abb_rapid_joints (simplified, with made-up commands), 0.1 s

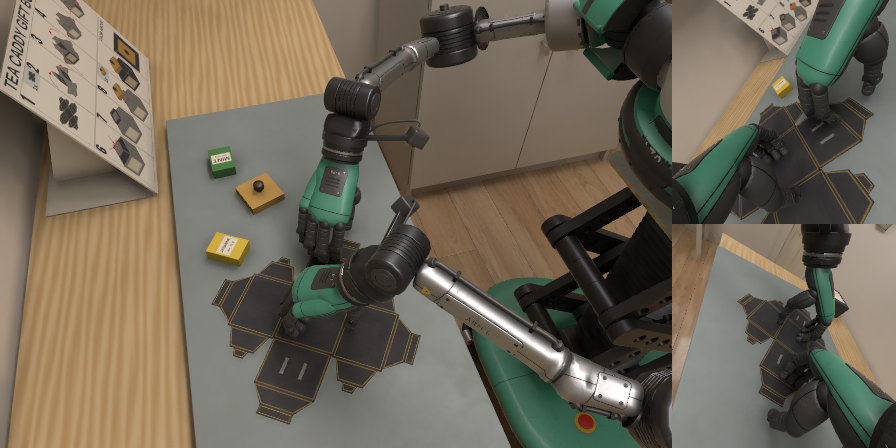R joints 75 37 -57 93 72 -72 -9, 584 -76 38, -2 -5 -100, 56 82 -6, 45, tips 15 16 124, 21 76 125, 4 78 125, -12 78 122, -27 80 110. L joints 80 28 -61 84 59 -71 13, 637 54 37, -4 3 -100, -82 56 5, 45, tips 15 -16 125, 21 -76 125, 4 -77 125, -12 -78 122, -28 -80 109. Torso joints 159. Base. Camera 715 456 742, -14 -62 -77, -97 25 -2
T_ROB_R: MoveAbsJ [75.4,36.7,-57.1,93.1,72.4,-71.6,-9.0], v10, fine, tool0;
T_ROB_R: g_MoveTo 45.5;
T_ROB_R: Set_thumb [15.2,16.4,124.1];
T_ROB_R: Set_index [21.1,76.0,125.3];
T_ROB_R: Set_middle [4.0,77.7,125.0];
T_ROB_R: Set_ring [-12.4,78.1,121.7];
T_ROB_R: Set_little [-27.4,80.0,109.5];
T_ROB_L: MoveAbsJ [79.6,28.0,-60.5,83.7,58.7,-71.0,13.2], v10, fine, tool0;
T_ROB_L: g_MoveTo 45.4;
T_ROB_L: Set_thumb [15.4,-16.0,124.6];
T_ROB_L: Set_index [21.0,-75.7,125.0];
T_ROB_L: Set_middle [4.1,-77.0,125.0];
T_ROB_L: Set_ring [-12.4,-77.9,121.7];
T_ROB_L: Set_little [-28.1,-79.7,109.3];
Set_torso [158.9];
Set_base [0.0,0.0,0.0];

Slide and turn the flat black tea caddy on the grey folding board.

T_ROB_R: MoveAbsJ [73.7,39.8,-56.3,96.7,74.9,-72.6,-11.4], v150, fine, tool0;
T_ROB_R: g_MoveTo 44.2;
T_ROB_R: Set_thumb [14.6,16.6,123.6];
T_ROB_R: Set_index [21.2,72.9,125.1];
T_ROB_R: Set_middle [4.0,77.3,125.4];
T_ROB_R: Set_ring [-12.5,77.9,121.7];
T_ROB_R: Set_little [-27.9,80.6,109.1];
T_ROB_L: MoveAbsJ [77.8,30.7,-60.3,90.2,59.7,-72.7,13.5], v300, fine, tool0;
T_ROB_L: g_MoveTo 44.8;
T_ROB_L: Set_thumb [15.5,-15.9,124.6];
T_ROB_L: Set_index [21.2,-73.7,124.9];
T_ROB_L: Set_middle [4.1,-78.1,125.2];
T_ROB_L: Set_ring [-12.4,-77.7,121.6];
T_ROB_L: Set_little [-28.0,-79.6,109.3];
Set_base [0.2,0.0,0.0];
